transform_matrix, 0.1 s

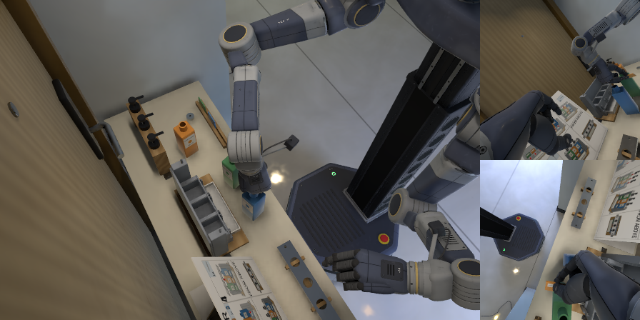R 434 -62 154, -30 -62 -72, 11 73 -67, 0, tips 15 40 124, 17 52 126, 6 45 62, -10 43 56, -22 42 51. L 438 265 254, 44 -37 -82, -63 53 -57, 26, tips 15 -19 124, 15 -75 125, 6 -43 74, -10 -41 66, -21 -39 60. Base. Camera 707 345 1058, -23 -44 -87, -87 49 -1
right matrix: -0.947 0.108 -0.303 0.434 0.282 0.733 -0.619 -0.062 0.155 -0.672 -0.725 0.154; gripper: 0.000; thumb: 0.015 0.040 0.124; index: 0.017 0.052 0.126; middle: 0.006 0.045 0.062; ring: -0.010 0.043 0.056; little: -0.022 0.042 0.051
left matrix: -0.642 -0.627 0.440 0.438 -0.766 0.526 -0.369 0.265 0.000 -0.574 -0.819 0.254; gripper: 0.026; thumb: 0.015 -0.019 0.124; index: 0.015 -0.075 0.125; middle: 0.006 -0.043 0.074; ring: -0.010 -0.041 0.066; little: -0.021 -0.039 0.060
base: 0.000 0.000 0.000

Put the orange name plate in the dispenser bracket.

right matrix: -0.882 0.268 -0.388 0.451 0.440 0.763 -0.473 -0.061 0.169 -0.588 -0.791 0.159; thumb: 0.017 0.060 0.115; index: 0.020 0.030 0.115; middle: 0.006 0.045 0.063; ring: -0.011 0.042 0.056
left matrix: -0.642 -0.628 0.440 0.438 -0.766 0.526 -0.368 0.265 -0.001 -0.574 -0.819 0.254; thumb: 0.015 -0.018 0.124; index: 0.014 -0.076 0.125; middle: 0.006 -0.043 0.075
